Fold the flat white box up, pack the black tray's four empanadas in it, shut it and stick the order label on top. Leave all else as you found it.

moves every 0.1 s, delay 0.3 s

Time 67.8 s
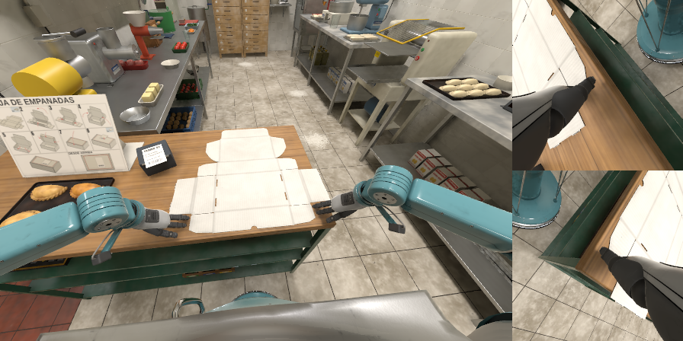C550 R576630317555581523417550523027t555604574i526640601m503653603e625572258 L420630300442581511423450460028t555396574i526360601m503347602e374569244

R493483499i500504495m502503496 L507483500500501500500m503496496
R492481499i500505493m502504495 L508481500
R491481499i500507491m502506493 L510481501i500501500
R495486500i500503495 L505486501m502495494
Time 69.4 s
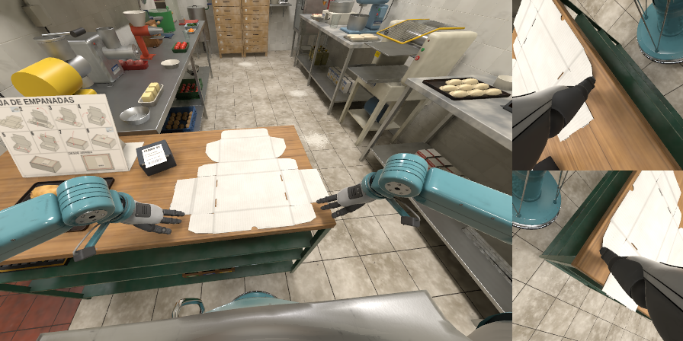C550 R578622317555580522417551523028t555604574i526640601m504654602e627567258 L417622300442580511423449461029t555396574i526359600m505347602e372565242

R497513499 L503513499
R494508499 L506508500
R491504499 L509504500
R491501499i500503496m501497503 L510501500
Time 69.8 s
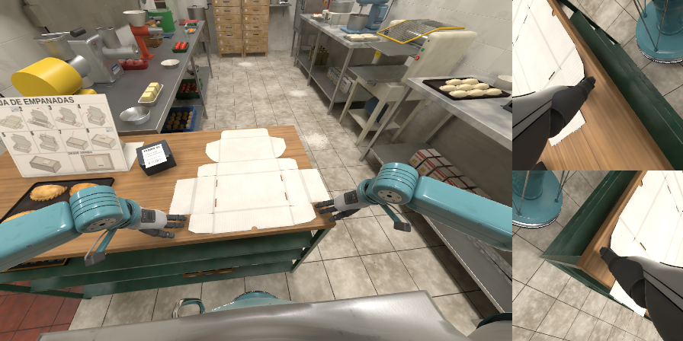C550 R578629317555580523417551522028t555604574i526640601m504654602e626570257 L417629299441580510423449461029t555396574i526359600m505347602e372567242

R493496499i501503495 L508496501
R494491499i501504495 L506491501
R494486499i501503496m502502497 L506486501i500501500
R493482499i500503497m502503496 L508482500500500500500
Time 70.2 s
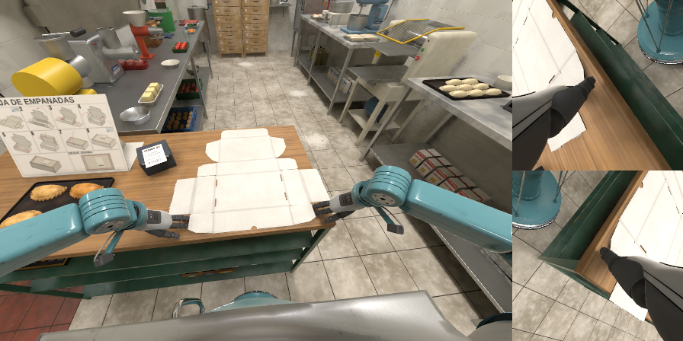C550 R575629316554581523416550522026t555604574i526641601m503649607e625573259 L421629300442581511423450461027t555396574i526359600m503349605e374569244

R491481499i500503496m502505494 L510481501
R492483499m502506493 L509483501i501495494m502496495
R500490501i500503495m502507492 L500490500
R509498501i500503495m502507492 L489497499m502494493
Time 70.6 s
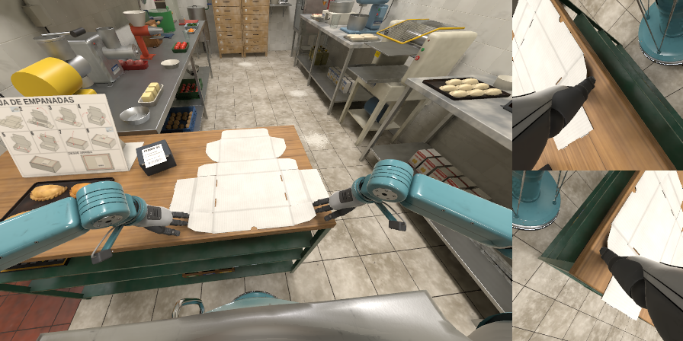C550 R573623316555580523417551523025t555604574i527640601m504648607e624572261 L423623300441580510424449460025t555396574i526362604m503351607e374569247

R516502501i500502497m501505494 L483501498i500496495m501494493
R517502502i500501500m500503497 L483502498
R511501502i500500501m499499502 L489502499m499500500
L496501500m499502503
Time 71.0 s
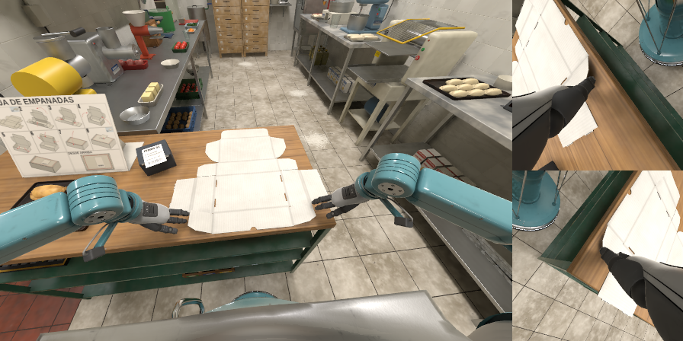C550 R576621316555580523417551522030t555604574i527643596m506655599e626569260 L420621300441580510423449460029t555396574i527359601m505346600e372566245

Rm499497503
hold
R500501499m499499501 L500501500m500501501
R500508499 L500507500
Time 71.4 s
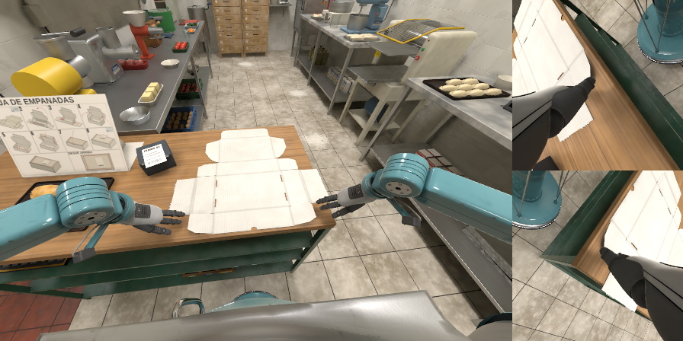C550 R578621317555580523417551522030t555604574i527643597m505654601e627567258 L417621299442580510423449461029t555396574i526359600m505346601e371564242

R500514499 L499514499
R500518499 L499518499
R500518499 L499518500
R497514499 L502514500
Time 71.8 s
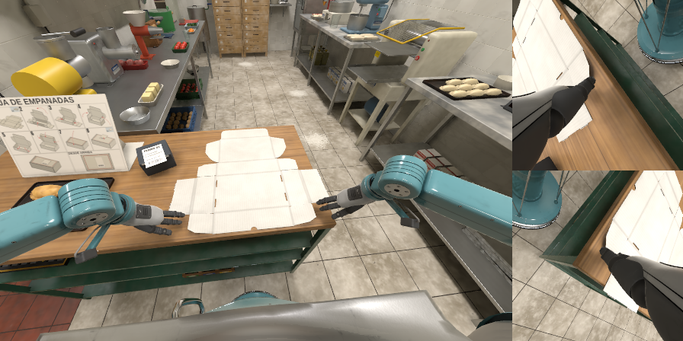C550 R578624316555580523417551522029t555604574i527643597m504653602e627568258 L417624299441580510423449461029t555396574i526359600m505347602e371565242

R494508499 L506509500
R491504499 L509504501
R490501499m501500500 L510501501
R492496499 L508496501
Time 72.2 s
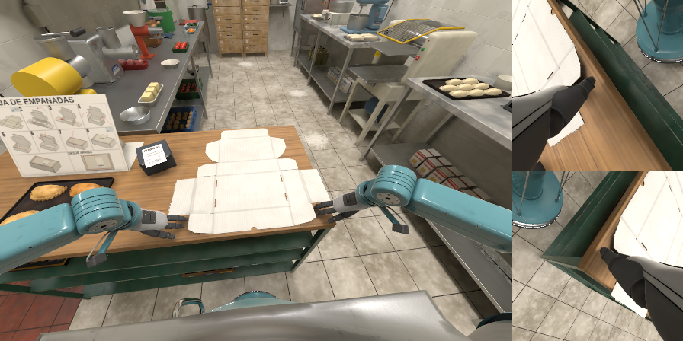C550 R577630316555580523417550522029t555604574i527643597m504653602e626571257 L418630299442580511423450460029t555396574i526359600m504346602e373568242

R494491499 L506490500i501497495
R494485499m503502498 L506485500i501500500
R492482499 L507483500m502497497
R491481499m503503497 L509482501m502497496
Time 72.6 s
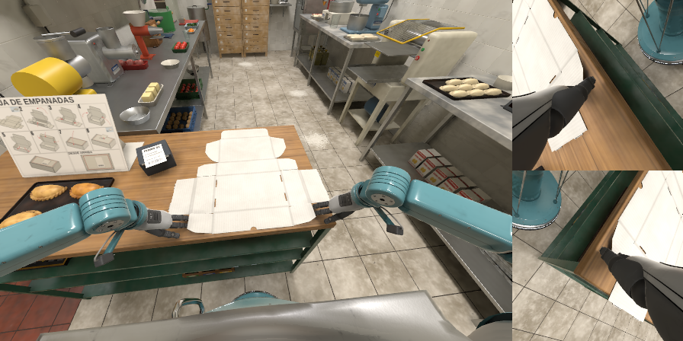C550 R574628316555580523417551522028t555604574i527642598m503651604e624573259 L421628299441580510423449460028t555396574i526359600m503349605e374569244

R492483499i500502498m502503496 L508482501i500500499m502497496
R501490500m502503496 L499489500
R511498501i500500499m501503497 L489498499i499500499m501497496
R517502502i500499501m500502498 L483502498i500495494
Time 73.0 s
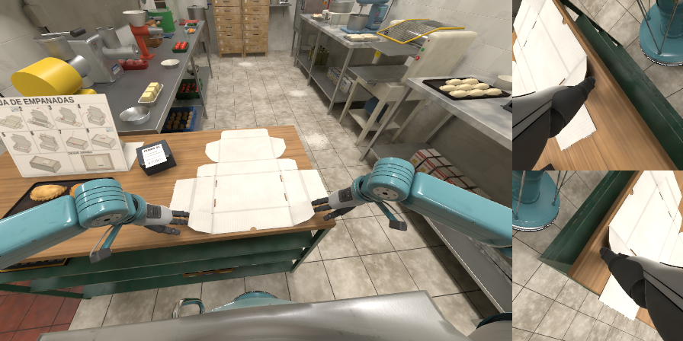C550 R571621315555580523417551522029t555604574i527643597m505653603e624572261 L424621300441580510423449460027t555396574i527361602m505348604e374569247

R517502502 L483502498m500498498
R511501501m499499501 L489502499m499500500
Rm499499502 Lm499501502
hold
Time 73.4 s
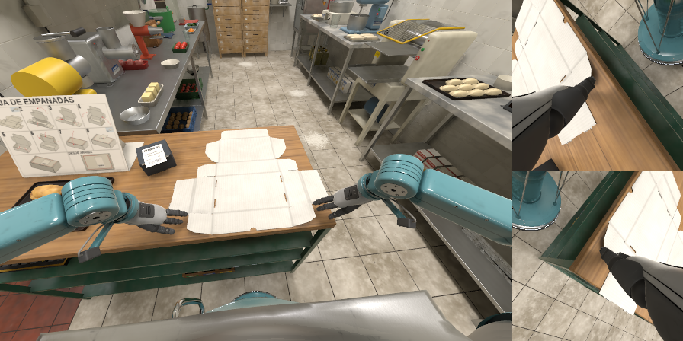C550 R577621316555580523417550522030t555604574i527644597m506655600e627568259 L418621299442580510423449461029t555396574i526361602m505345600e372565243

Rm499499501
R500501500 L500501500m500501501
R499510499500501500500 L500509499
R497518497 L501518499500501500500
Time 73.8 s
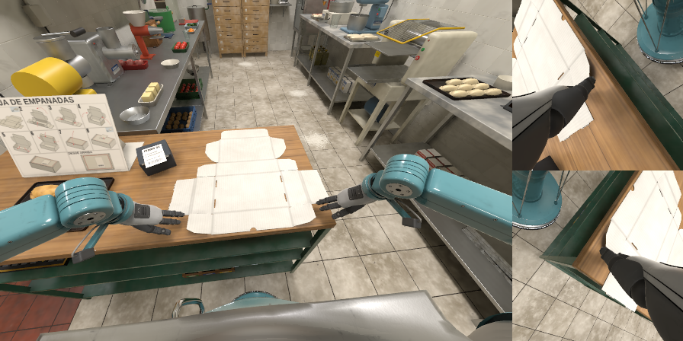C550 R578621316555580523417551522030t555604574i527643597m505654602e627567258 L417621299441580510423449461029t555396574i526360601m505346601e371564242

R494520497 L504520500
R491516497 L508516501
R488505499500500501500 L511504501500500499500
R486493499500499503500 L512492502500501497500
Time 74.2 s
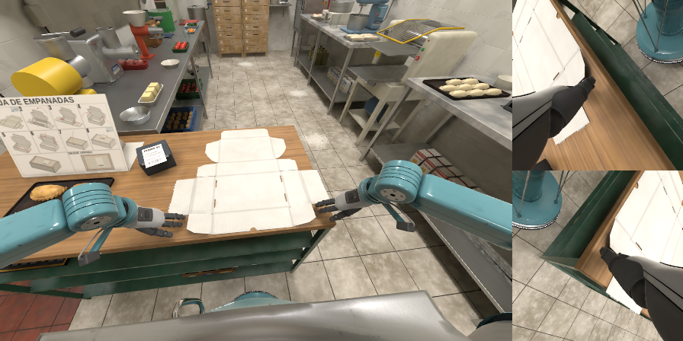C550 R577627315555580522417551523029t555604574i527643597m504654602e626570258 L418627299442580511423449461028t555396574i526360601m505347602e372567242

R485484500499498506500 L514484503501502494500
R482481500499497509500 L517482503501503491500
R476482499499497508500 L523482504500503492500m501496495
R471485498499498505500i500503497 L528485504500502495500
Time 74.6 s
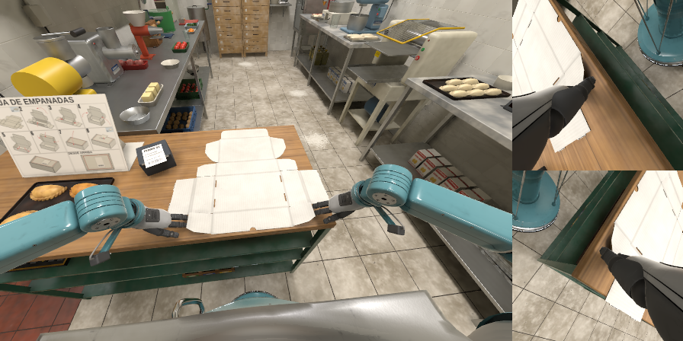C550 R572626315552583523415547522027t555604574i527642599m504651605e625572259 L422626300445583512421452462026t555396574i526360601m504351607e373568244

R468491498i500501498m502504496 L532491504m502494494
R467496497500500499500i500500499m501503497 L534496503500500501500m501495494e521517529
R466503496500501496500i500499500m501502497 L535503502499499504500m501496495
R466509495501501494500m501500499 L534509502499499506500m501497496
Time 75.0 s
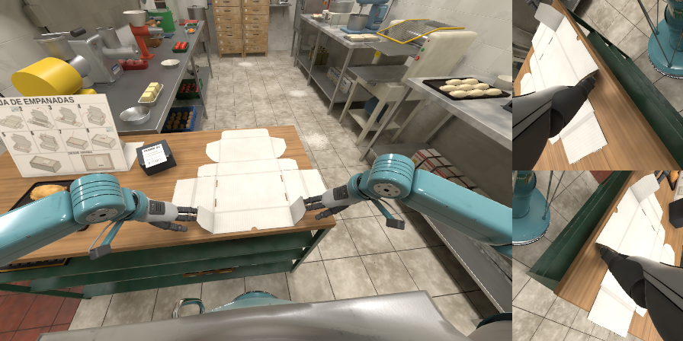C550 R561620314544587523411541519030t555604574i527644596m504653602e621576263 L433620301452587514416459463028t555396574i526360601m504348603e376571249

R468513495501502493500m501498501 L532513501499498507500m501497497
R473515496501502493500m500498501 L527515501500498507500m501497495
R483516497500501495500m500504494 L517516500500499504500m500497496
R493514499m500506492 L508514500
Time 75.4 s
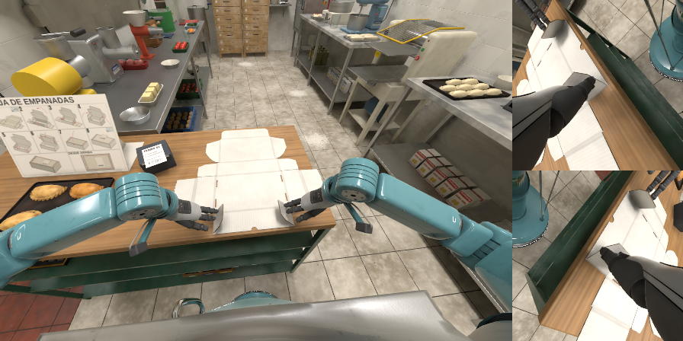C550 R547623312551583523414547522028t555604574i527643596m505652605e606587272 L447623302445583511421453462029t555396574i526360601m505345601e389580262

R499499499500500500500m500506490 L501499499m500500499
R502482500m501505492 L498481499m500501500
R506467501m501503494 L494467500
R510460502m500501496e508478517 L490461500m500501500
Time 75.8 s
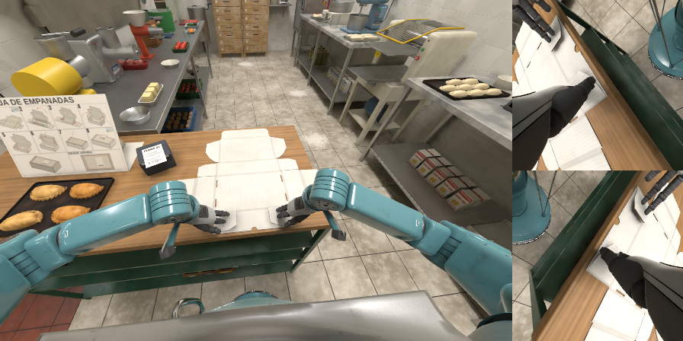C550 R542626311555580522417551523029t555604574i527643596m504653603e601591274 L452627302442581511423450461030t555396574i526360601m504343597e394584265

R516458504m500498502e519463520 L483458501500500501500m500503504
R522461510m500498504e526455516 L476460506e481467504
R525473525m500498505e522464507 L471472520m500502504e479467500
R525486541501501500500m500497504 L468486536501500500500m500501502
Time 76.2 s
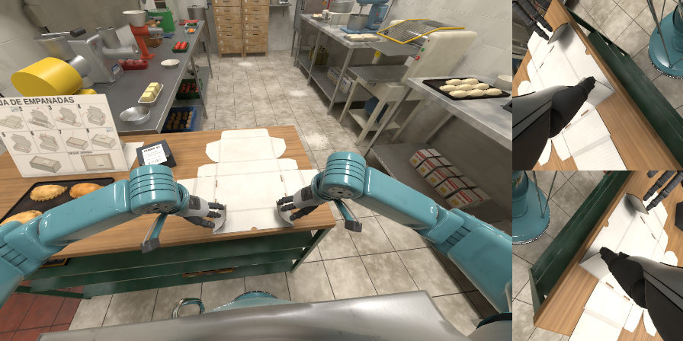C550 R547611312555580523417550523030t555604574i527643596m505655597e605582280 L447611302442581511423450461029t555396574i526360601m505345599e391577268

R524496553m500499502 L467497548
R524500559502500500500 L466501553502500501500
R523504560 L466504554
R522508558502499500500 L467507553502500501500
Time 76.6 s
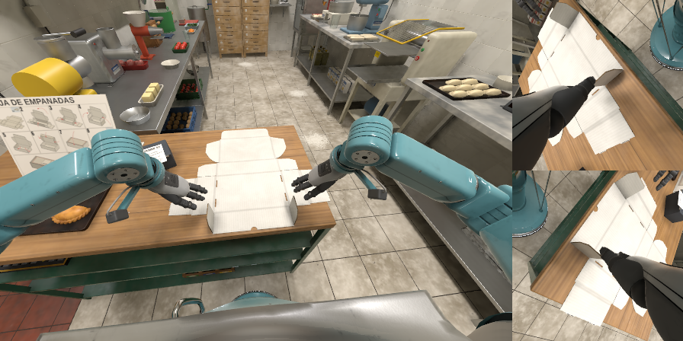C550 R557603328555580523417550524029t555604574i527643596m505652603e611571283 L434603316442581512423450461028t555396574i526359601m505347602e384567267

R520515552e487505510 L471515548502500500500
R518523546 L474523542
R516530540501500499500 L477530537
R515533536 L479533533
